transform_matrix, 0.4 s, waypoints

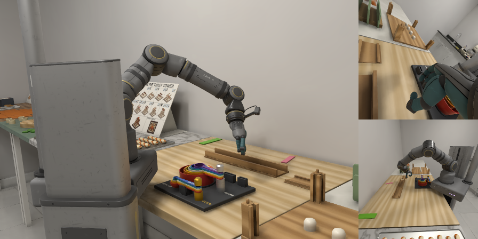R 226 -390 81, -2 -14 -99, -100 6 1, 19, tips 13 17 90, 14 61 90, 5 37 61. Base. Camera -990 -391 444, 97 17 -19, 16 -98 -6
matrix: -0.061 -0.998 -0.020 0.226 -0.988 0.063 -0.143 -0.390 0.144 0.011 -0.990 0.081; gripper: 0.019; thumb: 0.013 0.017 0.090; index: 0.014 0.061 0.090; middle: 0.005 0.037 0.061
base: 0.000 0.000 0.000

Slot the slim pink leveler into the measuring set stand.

matrix: 0.532 -0.837 0.131 0.320 -0.811 -0.548 -0.205 -0.473 0.243 0.003 -0.970 0.054; index: 0.014 0.062 0.092; middle: 0.005 0.037 0.062
